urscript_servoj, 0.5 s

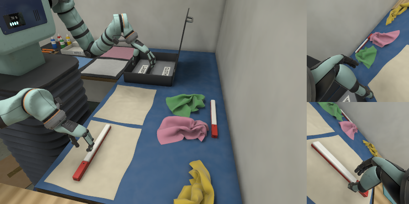R joints 5 46 -45 125 25 -83 84, 330 -194 57, 1 0 -100, 100 4 1, 32, tips 13 17 105, 17 61 106, 4 62 105. L joints 9 17 -6 127 49 -116 57, 412 231 177, 0 0 -100, -100 -1 0, 77, tips 13 5 104, 18 -83 105, 4 -85 105. Torso joints 355. Base. Camera 662 -528 527, -21 79 -58, 97 25 0
servoj([0.0907, 0.7956, -0.7859, 2.1858, 0.4445, -1.4539, 1.4582]) # right
rq_move(155) # right
set_thumb([0.013, 0.017, 0.105]) # right
set_index([0.017, 0.061, 0.106]) # right
set_middle([0.004, 0.062, 0.105]) # right
servoj([0.1619, 0.2997, -0.1099, 2.2101, 0.8479, -2.0315, 0.9872]) # left
rq_move(12) # left
set_thumb([0.013, 0.005, 0.104]) # left
set_index([0.018, -0.083, 0.105]) # left
set_middle([0.004, -0.085, 0.105]) # left
set_torso([0.355])
set_base([0.000, 0.000, 0.0000])

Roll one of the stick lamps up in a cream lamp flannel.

servoj([0.0317, 0.9081, -0.7729, 2.2446, 0.4293, -1.3837, 1.4740]) # right
rq_move(169) # right
set_thumb([0.013, 0.019, 0.105]) # right
set_index([0.018, 0.059, 0.106]) # right
set_middle([0.004, 0.060, 0.105]) # right
servoj([0.1050, 0.2191, -0.4353, 2.2262, 0.5663, -2.0038, 1.1830]) # left
rq_move(53) # left
set_thumb([0.013, -0.003, 0.104]) # left
set_index([0.018, -0.076, 0.105]) # left
set_middle([0.004, -0.078, 0.105]) # left
